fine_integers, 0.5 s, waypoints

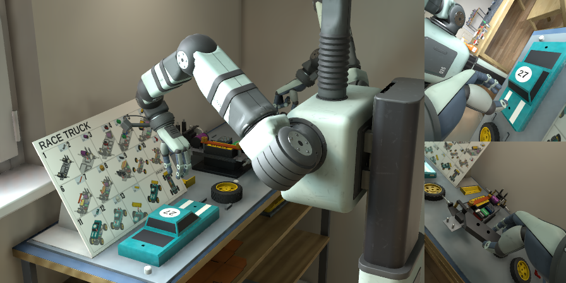R 346 -433 174, -5 27 -96, 98 19 0, 13, tips 13 21 104, 13 56 105, 6 37 53, -9 36 47. L 433 52 150, 0 -1 -100, 97 -24 1, 24, tips 13 -21 104, 20 -57 106, 5 -57 106, -9 -34 55. Base. Camera -377 1283 772, 46 -82 -35, -87 -49 -1
34630,-43327,17368,-18523,-22509,-2628,1276,1290,2117,10419,1291,5593,10484,554,3713,5324,-858,3569,4670,43343,5230,15016,24692,19229,-105,2385,1258,-2104,10419,1957,-5748,10555,517,-5749,10557,-868,-3412,5526,0,0,0

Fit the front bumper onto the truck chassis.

33586,-35053,13231,-20591,-20595,-3058,14,1496,4172,9818,1587,3654,9807,552,3715,5315,-856,3572,4662,43348,5227,15014,24692,19230,-93,2378,1318,-2114,10420,1956,-5805,10554,542,-5739,10477,-866,-3412,5536,0,4,-2
